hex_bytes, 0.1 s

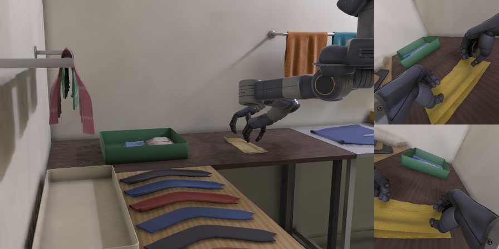R 255 413 1961, -15 94 -29, -99 -16 1, 24, tips 15 27 124, 21 66 126, 4 67 125, -12 67 122, -28 68 110. L 295 414 1818, -13 94 31, 98 16 -9, 24, tips 15 -27 124, 21 -66 125, 4 -66 126, -12 -67 122, -27 -69 110. Base. Camera 468, 0 19 98, 100 0 0

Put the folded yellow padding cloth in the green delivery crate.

7E17F8864800800800BF48008008008008008008008008008008008008008008007E680E862800800800BFC800800800800800800800800800800800800800800800800800800
